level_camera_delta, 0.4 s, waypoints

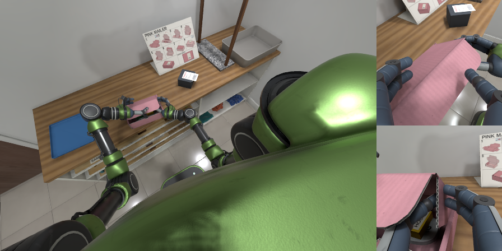R -197 664 491, -70 0 72, 72 0 70, 0, tips 0 -3 142, 12 14 146, -12 15 145. L -284 602 418, 31 58 76, 89 11 -45, 82, tips 0 50 145, 12 -49 147, -12 -50 146. Base. Camera 1593, 0 90 43, 100 0 0

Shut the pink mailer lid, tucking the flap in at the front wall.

R499501499500499500499t500510494i500489497m500495498 L500517502t500500500i500500500m500500500 B500500500
